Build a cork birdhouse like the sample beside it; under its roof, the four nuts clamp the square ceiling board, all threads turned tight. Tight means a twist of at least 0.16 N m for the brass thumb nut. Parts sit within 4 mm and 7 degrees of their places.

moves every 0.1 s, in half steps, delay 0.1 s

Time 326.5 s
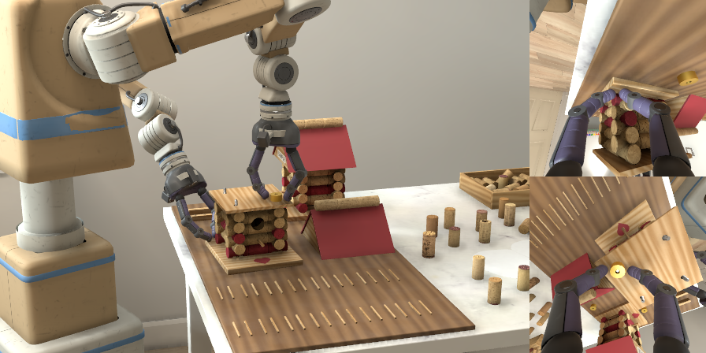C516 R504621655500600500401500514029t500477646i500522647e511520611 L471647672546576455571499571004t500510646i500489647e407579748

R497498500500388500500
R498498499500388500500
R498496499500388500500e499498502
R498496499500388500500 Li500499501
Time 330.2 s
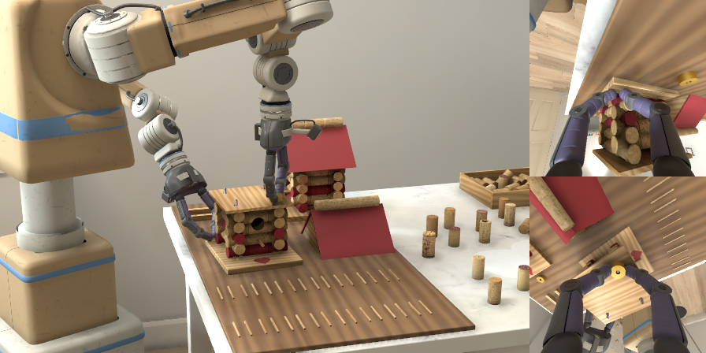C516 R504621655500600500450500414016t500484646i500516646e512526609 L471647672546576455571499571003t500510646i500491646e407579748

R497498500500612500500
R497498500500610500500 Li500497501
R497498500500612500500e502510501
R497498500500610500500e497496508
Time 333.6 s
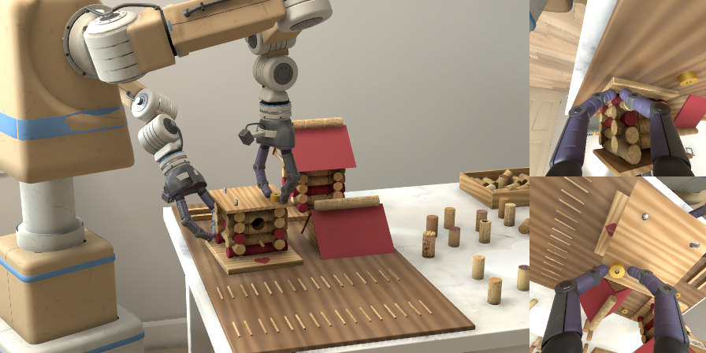C516 R504621655500600500420500560028t500478646i500522646e512524609 L471647672546576455571500571004t500511646i500490646e407579748

R497498500500390500500
R497498500500388500500e494486508 Lt500503502
R500498500500388500500
R498498499500388500500
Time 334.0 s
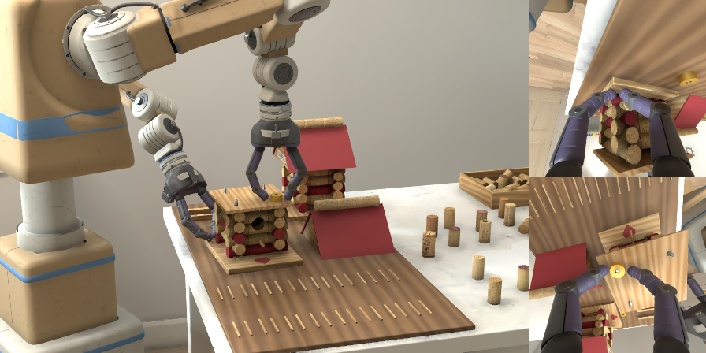C516 R504621655500600500401500483028t500478646i500522646e511521611 L471647672546576455571499571004t500510646i500490647e407579748

R498498499500388500500e500502503 Li500496501
R497498500500390500500
R498498499500388500500
R498498499500386500500e501504498
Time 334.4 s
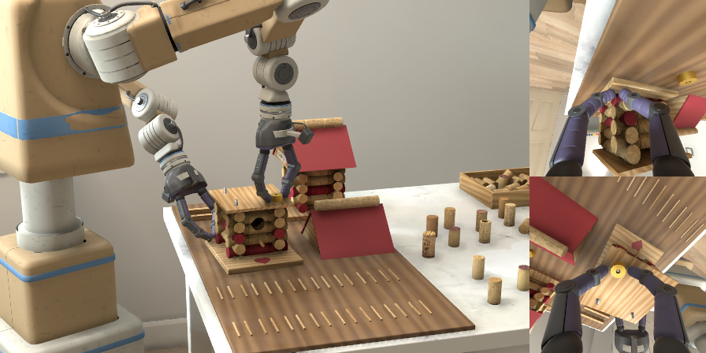C516 R504621655500600500445500416028t500478646i500522646e510520611 L471647672546576455571499571004t500510646i500489646e407579748

R497498500500386500500
R497498500500388500500 Li500497502
R497498498500388500500e500504503 Lt500505502
R497498498500388500500 Li500498502
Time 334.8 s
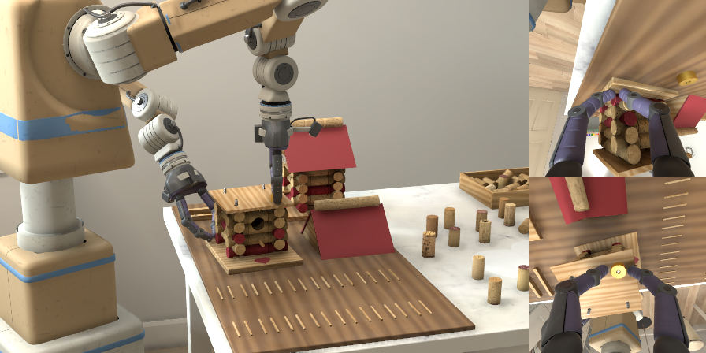C516 R504621655500600500524500403028t500478646i500522646e511520611 L471647672546576455571499571004t500510646i500489647e407579748

R498498499500388500500
R500498500500388500500e499504504
R498498499500388500500
R498498499500390500500 Li500497501
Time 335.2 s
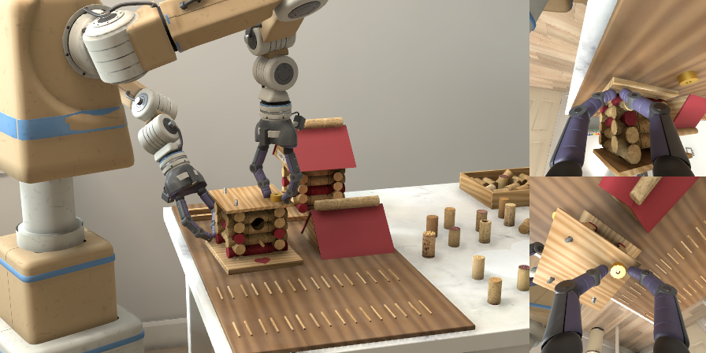C516 R504621655500600500588500452028t500478646i500522646e511520611 L471647672546576455571500571004t500511646i500490647e407579748

R498498499500388500500
R497498500500396500500
R497498500500436500500t500499500
R498498499500476500500 Li500497501
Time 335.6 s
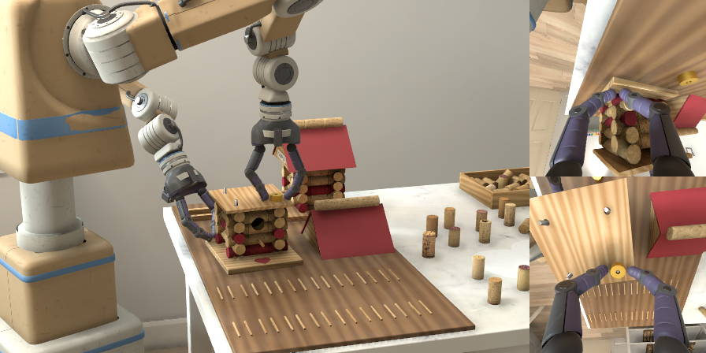C516 R504621655500600500598500519028t500478646i500522646e510518612 L471647672546576455571499571004t500511646i500490647e407579748

hold
hold
Rt500504500i500496500
R500498500500502500500
R500498500500506500500t500504500
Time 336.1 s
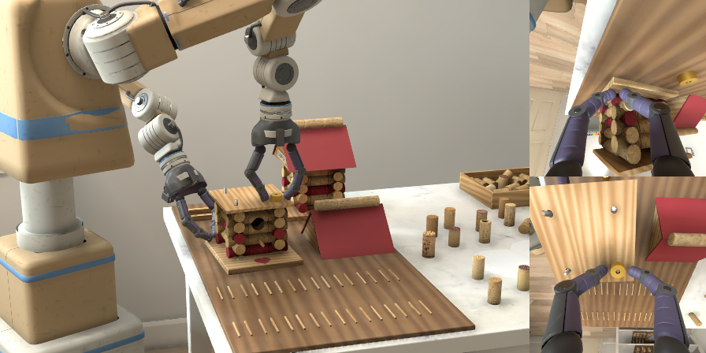C516 R504621655500600500598500521026t500479646i500521646e510518611 L471647672546576455571499571004t500510646i500490647e407579748

R498498499500514500500t500504500i500496500 Lt500504501
R497498500500550500500t500504500i500496500
R497498500500588497500t500499500
R498498499500606497500t500501499 Lt500503502
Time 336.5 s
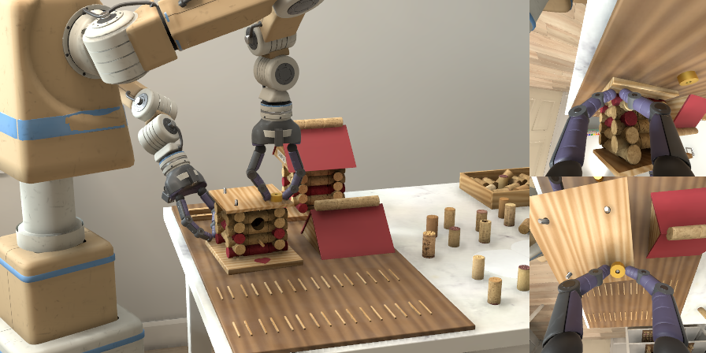C516 R504621655499600500600501496019t500482646i500518646e510519611 L471647672546576455571499571004t500511646i500490646e407579748

R498498499500612500500t500507498i500491497
R498498499500614500500t500513496i500484494
R497498500500612500500t500514495i500482492
R497498500501610498500t500514495i500481492e503510500
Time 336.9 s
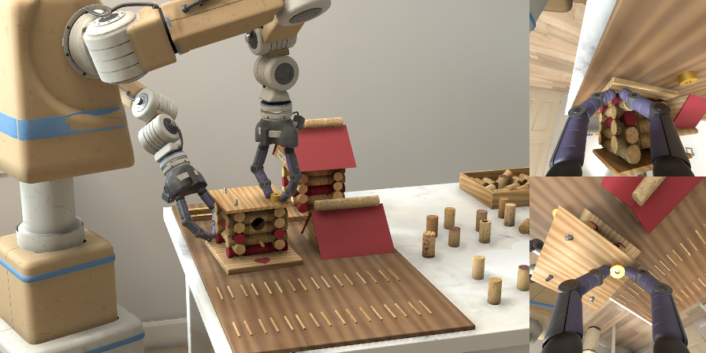C516 R504621655500600500565500424017t500483646i500516646e512523609 L471647672546576455571499571004t500510646i500490647e407579748

R498498499501610498500
R498498499500612500500
R498498499500614500500
R497498500498610499500
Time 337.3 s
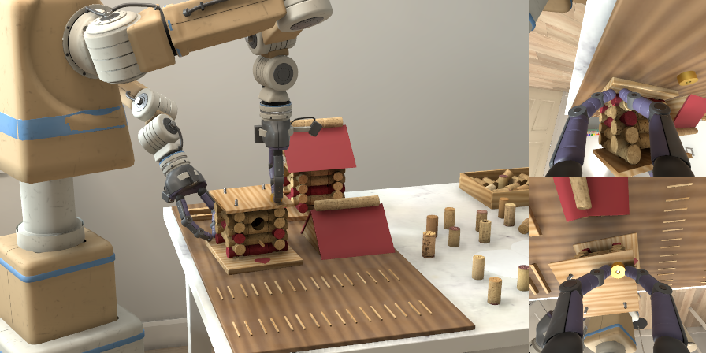C516 R504621655500600500488500401016t500483646i500516646e513526608 L471647672546576455571499571004t500510646i500490647e407579748

R497498500500610500500
R497498500500610500500e502510501
R498498499500610500500
R497498500500610500500e500506503
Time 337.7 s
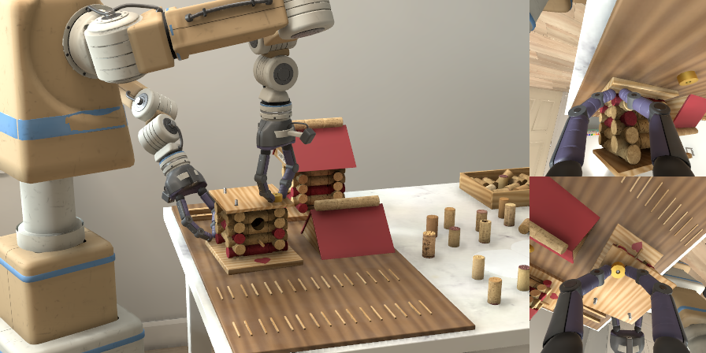C516 R504621655500600500420500441016t500484646i500516646e513528608 L471647672546576455571499571004t500510646i500490647e407579748

R497498500500612500500e498496506
R497500500500612500500 Lt500504502
R497500500500610500500 Li500498502
R497498500500610500500e498502506
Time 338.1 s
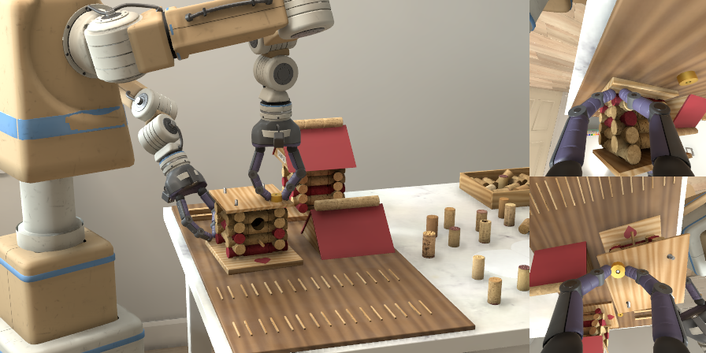C516 R504621655500600500402500518016t500483646i500516646e513529608 L471647672546576455571499571004t500510646i500490647e407579748

R497500500500612500500e497492508
R497500500500612500500 Li500498501
R499500502500612500500
R499500502500612500500e499502504
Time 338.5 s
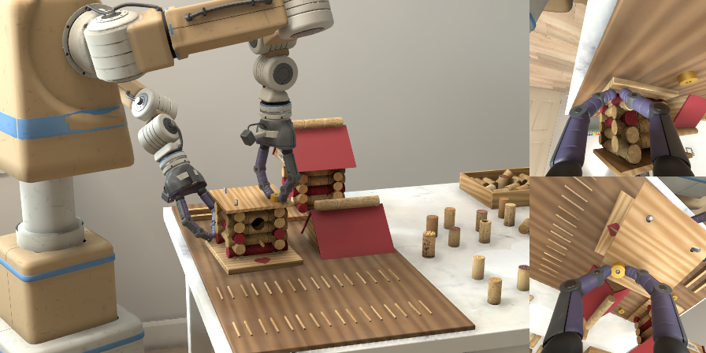C516 R504621655500600500445500584016t500483646i500516646e513529608 L471647672546576455571499571004t500511646i500490647e407579748

R498500499500614500500e498494503
R498500499501612498500
R498500499501614498500 Lt500503501i500497501
R498500499500612500500e504510495
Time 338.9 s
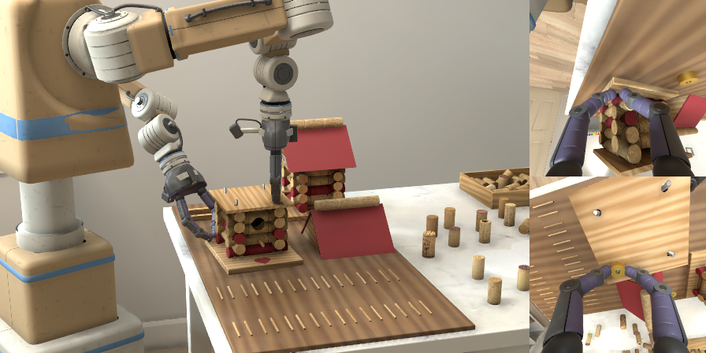C516 R504621655500600500525500597016t500483646i500516646e513529608 L471647672546576455571499571004t500511646i500490647e407579748

R500500500502604501500e499502502
R498500499501566498500
hold
hold
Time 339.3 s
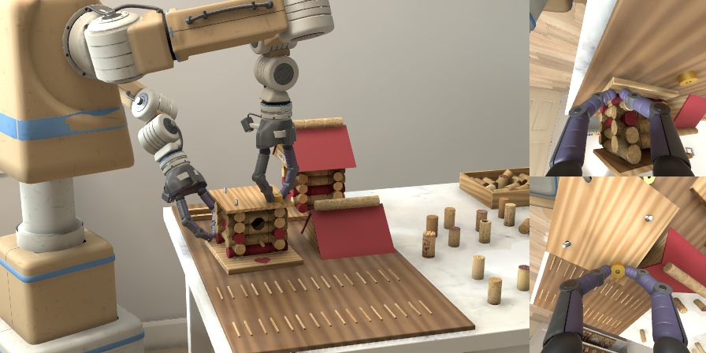C516 R504621655500600500575500566016t500483646i500516646e513529608 L471647672546576455571499571004t500511646i500490647e407579748

hold
R497500500500500500500t500507498i500490497
Rt500501500i500499500
R497500500500496500500t500498500i500502500
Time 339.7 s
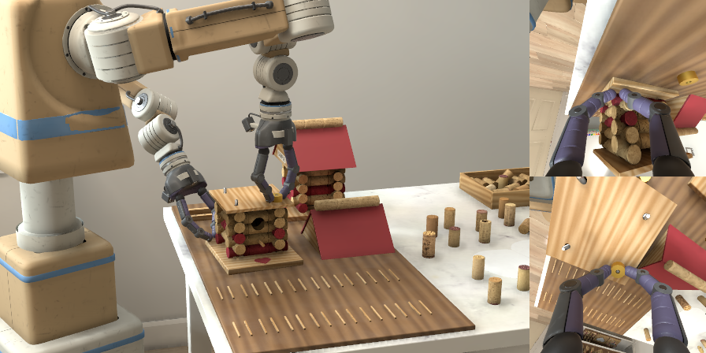C516 R504621655500600500575500566017t500483646i500517646e513529608 L471647672546576455571499571004t500511646i500490647e407579748

R497500500500486500500t500496500i500504500
R498500499500448500500t500496500i500504500
R498500499500410500500
R498500499500392500500t500497500i500503500e498486503
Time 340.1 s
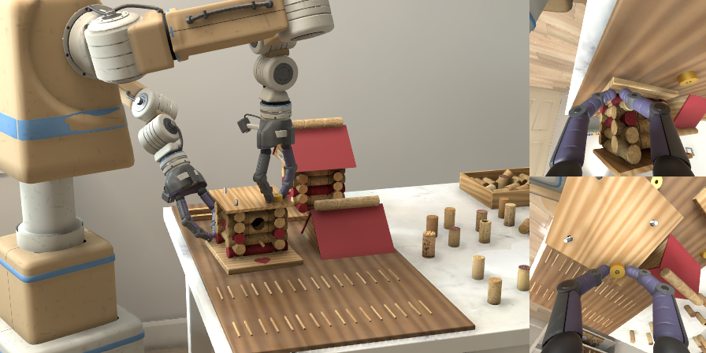C516 R504621655500600500548500588024t500479646i500520646e513529608 L471647672546576455571500571004t500511646i500490647e407579748

R498500499500388500500i500503500
R498500499500386500500 Li500497501
R497500498500386500500t500498500e495486506
R497498500500386500500
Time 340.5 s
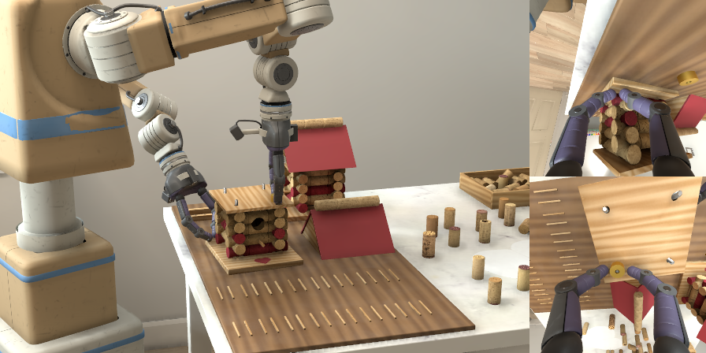C516 R504621655500600500470500595027t500478646i500522646e512525609 L471647672546576455571499571004t500510646i500490647e407579748

R498498499499386502500i500502501
R498498499499388502500
R498500499500388500500t500504499i500495499e495484506
R497500498500390500500t500508498i500489497
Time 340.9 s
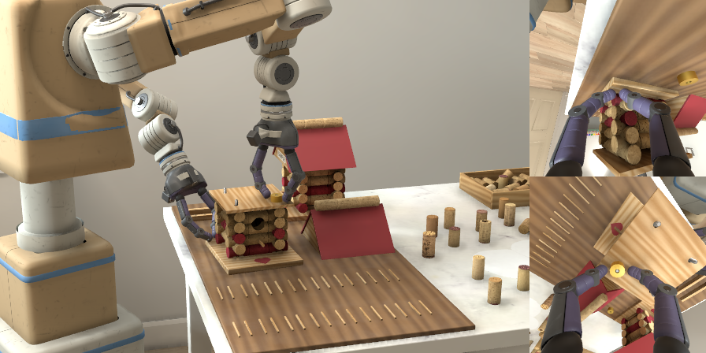C516 R504621655499600500409500542028t500477645i500522646e511523610 L471647672546576455571499571004t500510646i500490646e407579748

R497498498500388500500t500510497i500486495
R497498500500390500500t500506498i500491497 Li500498501
R497498500500390500500t500499501i500501501
R498496499500390500500t500496502i500506503e499502504
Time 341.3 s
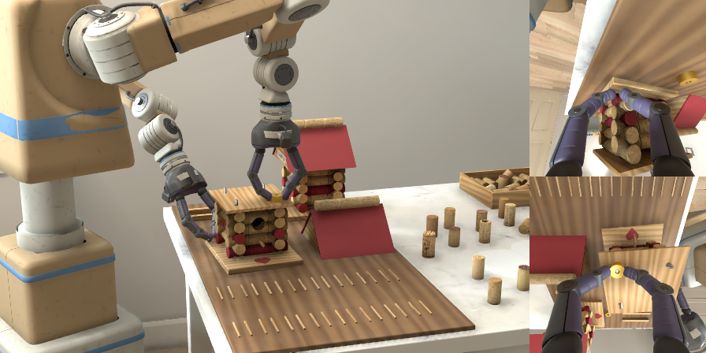C516 R504621655500600499408499462017t500482644i500516644e511520611 L471647672546576455571499571004t500510646i500490646e407579748

R498496499500390500500
R498498499500386500500i500502501 Lt500503502
R497500500500386500500t500498500i500502500e502504501
R497500500500388500500
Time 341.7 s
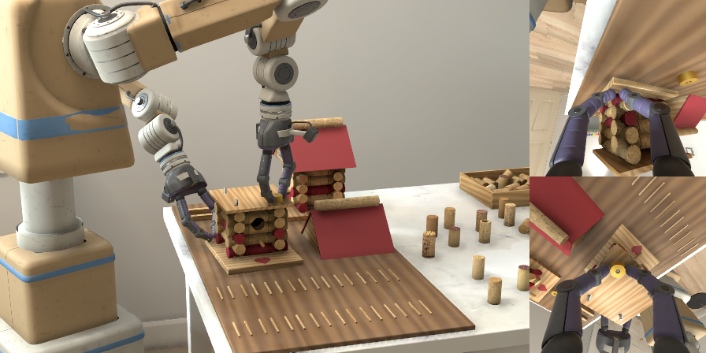C516 R504621655500600500464500407024t500479646i500520646e511520611 L471647672546576455571499571004t500510646i500490647e407579748

R498500499500388500500
R498500499500390500500e502504497
R498498499500388500500
R498498499500388500500
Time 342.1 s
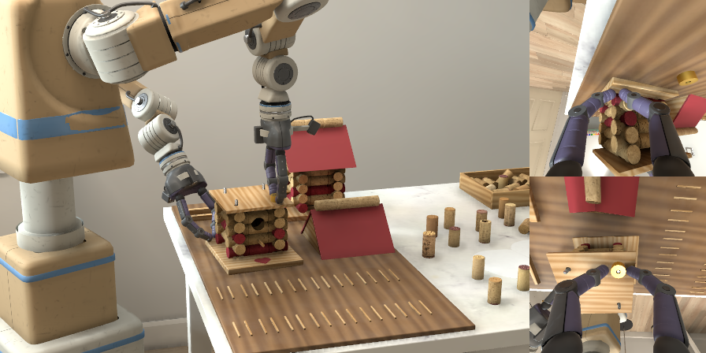C516 R504621655500600500545500410026t500478645i500521646e511520611 L471647672546576455571499571004t500510646i500490647e407579748

R497500500500390500500e503506500
R496500499500388500500t500498501i500502501
R498500499500390500500 Li500499501
R498498499500390500500
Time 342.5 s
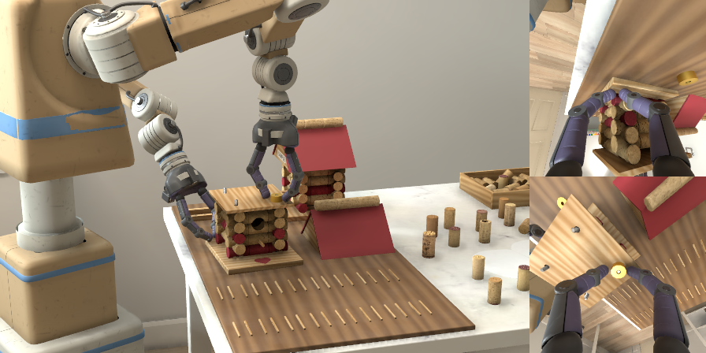C516 R504621655500600500596500472027t500478646i500521646e511520611 L471647672546576455571499571004t500510646i500490647e407579748

R498500499500396500500t500498501
R498500499500434500500i500502500
hold
R498500499498496499500 Lt500504501
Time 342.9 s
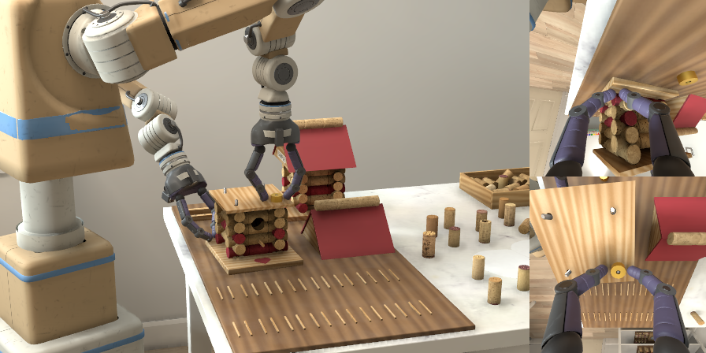C516 R504621655500600501598500521029t500477646i500523647e510518611 L471647672546576455571499571004t500510646i500490647e407579748

hold
hold
R501500498500502500500t500505500i500495500 Lt500503501
R501502498
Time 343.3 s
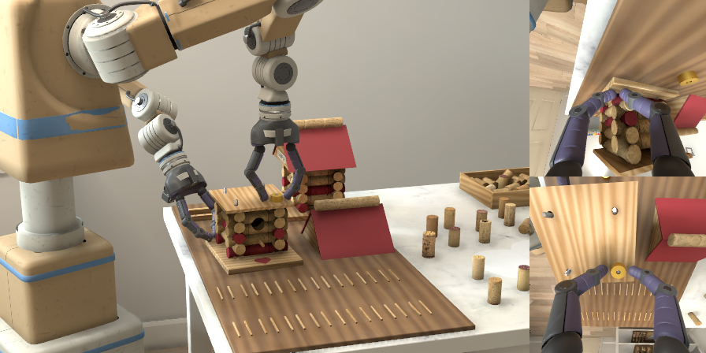C516 R504621655500600500598500522029t500477646i500523647e510518612 L471647672546576455571500571004t500511646i500490647e407579748

Rt500506500
R501502498501504498500t500506500i500495500
Rt500506500i500495500
R501502498501510498500t500506500i500499500 Lt500502501
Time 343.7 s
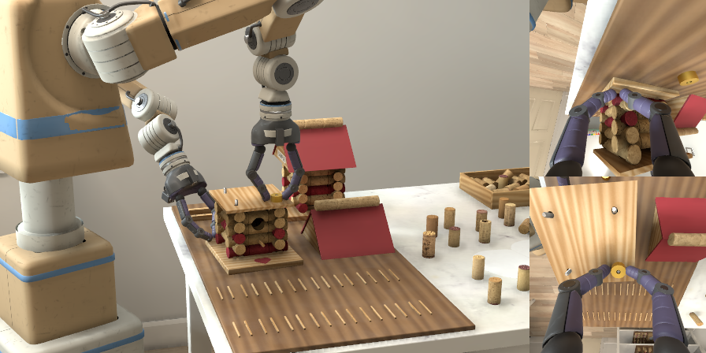C516 R504621655499600500598501520019t500482647i500518647e510518611 L471647672546576455571500571004t500511646i500491647e407579748

R500502500498540499500
R500502500498568499500t500512495i500482493
R500504500501556498500t500523488i500465482
Rt500531481i500455470 Li500497501
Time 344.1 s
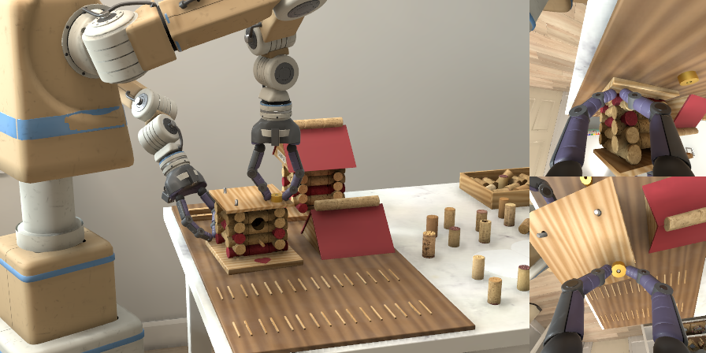C516 R504621655499600500599501488016t500485646i500517646e511520611 L471647672546576455571500571004t500511646i500490647e407579748

R500502500t500530482i500457471
Ri500457472
R500500500498510499500 Lt500502502
R500500500498542499500
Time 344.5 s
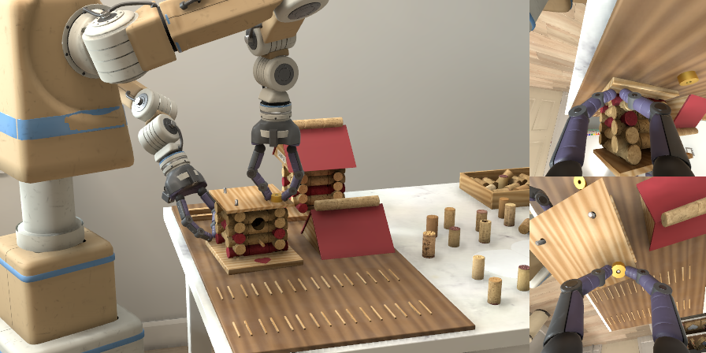C516 R504621655499600500599501484014t500485645i500516646e511520611 L471647672546576455571499571004t500511646i500490646e407579748

R500500500501572498500e500508503
R500500500501558498500 Lt500502501
hold
hold
